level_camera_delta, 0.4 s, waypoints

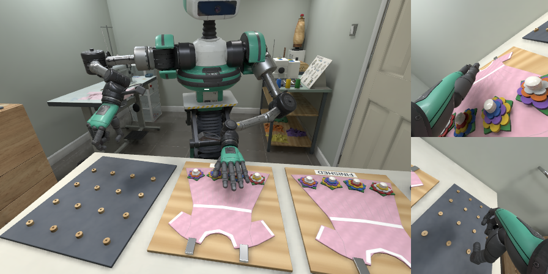R -317 322 585, 0 100 -2, -33 -2 -94, 28, tips 16 17 107, 16 77 107, 6 43 74, -10 40 66, -22 39 59. L 55 452 526, -3 87 -49, 1 49 87, 30, tips 55 -104 74, 27 -143 97, 4 -154 102, -18 -145 97, -40 -121 87. Base. Camera 1264, -1 45 89, 100 3 0

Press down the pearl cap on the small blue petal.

R500500500t500500500i500500500m500500500r500500500l500500500 L444521509500500500499t500500501r500500500l501501500 B500500500
